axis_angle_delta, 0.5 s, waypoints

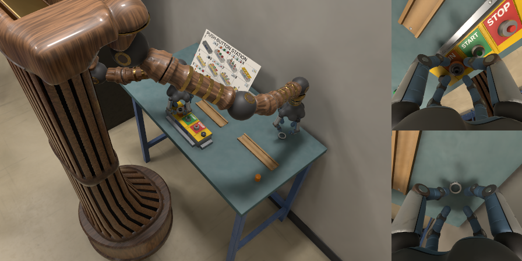R 724 -563 86, 0 -1 -100, 94 -33 0, 56, tips 0 -38 179, 37 0 179, 0 37 179, -37 0 179. L 407 -107 87, 0 0 -100, -6 -100 0, 53, tips 0 36 179, 36 0 178, 0 -36 178, -36 0 179. Base. Camera -389 -1063 1458, 43 45 -78, 73 -68 1

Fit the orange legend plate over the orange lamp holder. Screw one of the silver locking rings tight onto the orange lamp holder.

right position: 0.0 0.0 0.0; gripper: 5.7; thumb: 0.0 0.0 0.0; index: 0.0 0.0 0.0; middle: 0.0 0.0 0.0; ring: 0.0 0.0 0.0
left position: 0.0 0.0 -0.9; rotation: 0.00 0.00 1.00 29.5; gripper: 5.3; thumb: 0.0 0.0 0.0; index: 0.0 0.0 0.0; middle: 0.0 0.0 0.0; ring: 0.0 0.0 0.0
